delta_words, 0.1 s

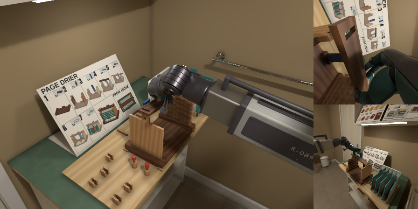R 33 470 716, 34 79 51, -81 -2 58, 42, tips 16 17 122, 24 76 123, 6 71 123, -8 29 64, -17 31 57. Base. Camera 695, 1 57 82, 100 -2 0

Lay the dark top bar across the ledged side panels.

R down 3 tipaway 0 close 15t501521495i498485498m500495498r500500499l500500501 B500500500
